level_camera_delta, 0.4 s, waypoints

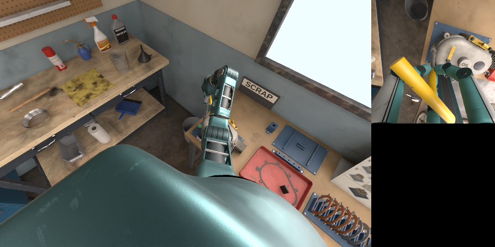R 125 644 529, -2 100 0, 50 1 -87, 7, tips 0 -13 150, 9 5 149, -10 6 150. Base. Camera 889, 0 86 52, 100 0 0

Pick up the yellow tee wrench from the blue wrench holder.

R500505500501507500520t499529479i472483476m532477468 B500500500
